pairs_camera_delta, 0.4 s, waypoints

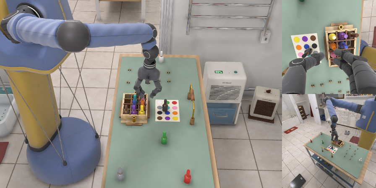R 31 -1 1794, -5 75 66, -98 -16 11, 26, tips 0 -25 177, 15 24 178, -15 23 178. Base. Camera 1309, 0 -75 -66

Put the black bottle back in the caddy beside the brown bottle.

position x=+53 y=-5 z=+1 rotation rx=-0.6 ry=+21.4 rz=+15.7 grip=+1 thumb thumb_x=+0 thumb_y=+0 thumb_z=+0 index index_x=+0 index_y=+0 index_z=+0 middle middle_x=+0 middle_y=-1 middle_z=+0 | base forward=+0 left=+0 turn_left=+0.0
